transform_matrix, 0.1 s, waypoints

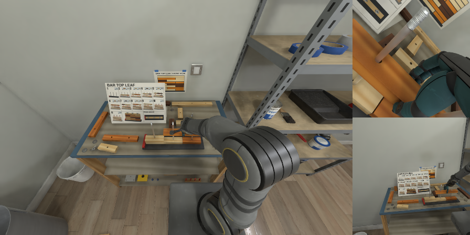R 444 118 132, 0 1 -100, 100 0 0, 34, tips 12 15 104, 17 62 105, 3 62 105. Base. Head 0 47. Camera 19 159 712, 68 0 -73, 0 -100 0
matrix: -0.003 1.000 0.001 0.444 1.000 0.003 0.013 0.118 0.013 0.001 -1.000 0.132; gripper: 0.034; thumb: 0.012 0.015 0.104; index: 0.017 0.062 0.105; middle: 0.003 0.062 0.105
base: 0.000 0.000 0.000
head: 0.000 0.819

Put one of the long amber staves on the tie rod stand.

matrix: 0.010 1.000 -0.001 0.444 1.000 -0.010 0.016 0.116 0.016 -0.002 -1.000 0.084; gripper: 0.020; thumb: 0.014 0.037 0.098; index: 0.017 0.047 0.102; middle: 0.003 0.054 0.103
base: 0.000 -0.001 0.000
head: -0.003 0.819
